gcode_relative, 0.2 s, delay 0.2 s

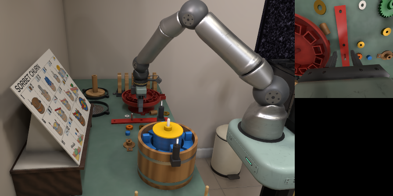R 457 -357 81, 0 0 -100, 2 100 0, 44. Base. Camera 596 734 632, -14 -90 -41, -99 14 3

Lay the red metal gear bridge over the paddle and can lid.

G91 G1 X0.5 Y0.4 Z-17.5 A0.0 B0.0 C0.5 S43.6
